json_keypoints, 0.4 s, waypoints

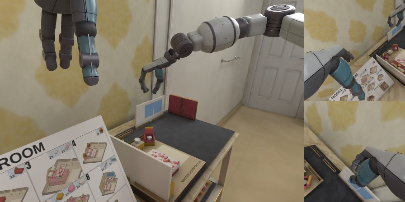R 799 -18 1031, 5 3 -100, 87 49 6, 23, tips 21 36 153, 34 79 154, 10 80 155. L 464 452 1228, 0 0 -100, -100 0 0, 119, tips 22 14 152, 30 -130 154, 6 -130 154. Base. Camera 130 564 1287, 70 -63 -34, -65 -76 5
{"right": {"points": [793.3, -21.8, 1150.4, 780.6, -28.4, 1029.4, 817.7, -7.7, 1031.9], "thumb": [20.9, 36.5, 152.8], "index": [33.8, 79.2, 154.4], "middle": [9.5, 79.5, 154.7]}, "left": {"points": [463.2, 452.1, 1348.3, 394.1, 451.7, 1228.1, 533.1, 451.7, 1228.5], "thumb": [21.5, 13.7, 151.9], "index": [29.9, -129.7, 153.6], "middle": [5.8, -130.2, 154.5]}, "base": [0.0, 0.0, 0.000]}

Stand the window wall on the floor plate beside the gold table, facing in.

{"right": {"points": [849.2, -77.6, 1119.6, 835.1, -81.0, 998.6, 876.2, -70.2, 1001.0], "thumb": [21.1, 36.4, 152.8], "index": [33.8, 79.3, 154.4], "middle": [9.5, 79.6, 154.7]}, "left": {"points": [463.8, 451.8, 1348.1, 394.2, 451.8, 1228.2, 533.2, 451.8, 1228.1]}, "base": [-0.3, -0.1, 0.000]}
